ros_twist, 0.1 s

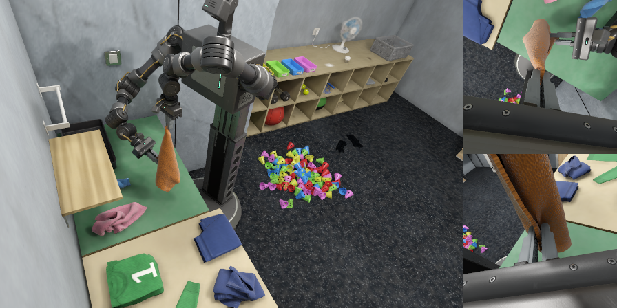R 432 3 997, -19 89 -42, 98 21 0, 7. L 399 40 1226, 1 0 -100, -4 -100 0, 3. Base. Camera 1062 803 2058, -61 -39 -69, -64 75 15

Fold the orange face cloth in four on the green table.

right_twist: {linear: {x: 0.000, y: 0.000, z: 0.000}, angular: {x: 0.00, y: 0.00, z: 0.00}}
right_gripper: {position: 0.008}
left_twist: {linear: {x: 0.000, y: 0.000, z: 0.000}, angular: {x: 0.00, y: 0.00, z: 0.00}}
left_gripper: {position: 0.000}
cmd_vel: {linear: {x: 0.000, y: 0.000}, angular: {z: 0.00}}
